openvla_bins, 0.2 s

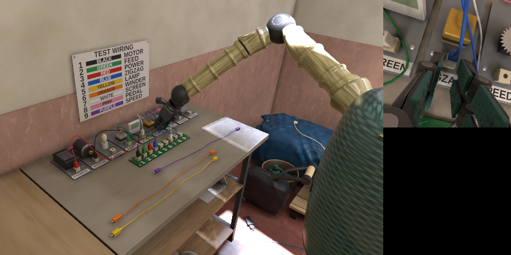R -152 -10 1456, -46 57 68, 62 -35 71, 21. Base. Camera 773, 7 -87 -50

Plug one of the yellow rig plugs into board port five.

140 109 108 129 127 119 48 128 128 128
